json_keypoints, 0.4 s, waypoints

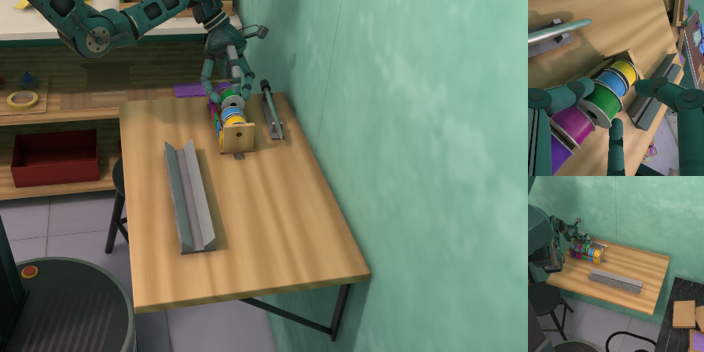R 504 182 939, 23 -74 -63, -72 -57 39, 55, tips 0 -37 153, 29 17 152, -33 19 153. Base. Camera 550 -903 1610, 3 77 -64, 100 3 8
{"arm": {"points": [476.3, 270.1, 1015.4, 531.5, 203.2, 924.5, 477.3, 160.4, 954.1], "thumb": [0.0, -36.8, 153.1], "index": [28.6, 16.5, 152.2], "middle": [-32.7, 18.9, 153.1]}, "base": [0.0, 0.0, 0.000]}

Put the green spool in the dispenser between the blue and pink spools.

{"arm": {"points": [477.0, 271.6, 1053.7, 535.5, 233.7, 952.7, 518.1, 189.0, 972.7], "thumb": [0.0, -25.6, 149.6], "index": [19.8, 11.5, 149.0], "middle": [-19.3, 11.1, 149.1]}, "base": [-0.2, 0.0, 0.000]}
